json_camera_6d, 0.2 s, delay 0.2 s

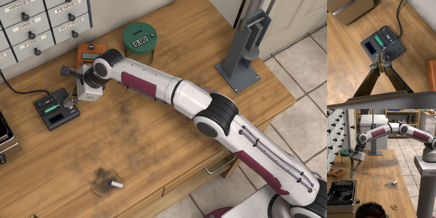R -316 -21 1381, -58 39 71, -15 -91 38, 0. Camera 1319, 8 -44 -89
{"arm": {"position": [-0.316, -0.021, 1.381], "rotation": [-0.797, -0.113, -0.593, -0.150, -0.915, 0.376], "gripper": 0.000}}

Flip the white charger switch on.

{"arm": {"position": [-0.315, -0.015, 1.394], "rotation": [-0.801, -0.112, -0.587, -0.149, -0.914, 0.378], "gripper": 0.000}}
